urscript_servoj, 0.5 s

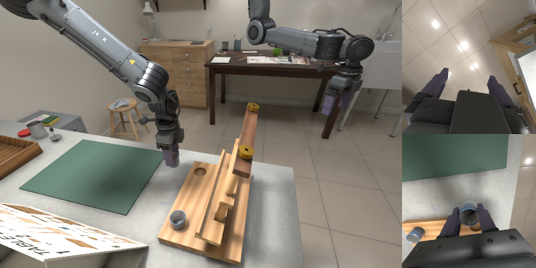R joints 46 47 -107 94 -39 -32 78, 280 -263 80, 0 0 -100, -75 66 0, 40. L joints 5 1 7 86 29 -91 -36, 443 337 169, 0 0 -100, 0 -100 0, 94. Torso joints 658. Base. Camera 776 -413 513, -73 39 -56, 49 87 -4
servoj([0.8034, 0.8233, -1.8709, 1.6490, -0.6818, -0.5509, 1.3670]) # right
rq_move(145) # right
servoj([0.0836, 0.0155, 0.1227, 1.4941, 0.5075, -1.5797, -0.6310]) # left
rq_move(0) # left
set_torso([0.658])
set_base([0.000, 0.000, 0.0000])

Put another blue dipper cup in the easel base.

servoj([0.8360, 0.5857, -1.8241, 1.4532, -0.8005, -0.5103, 1.3759]) # right
rq_move(165) # right
servoj([0.0835, 0.0133, 0.1251, 1.4914, 0.5066, -1.5768, -0.6323]) # left
set_torso([0.659])
set_base([0.000, 0.000, 0.0002])
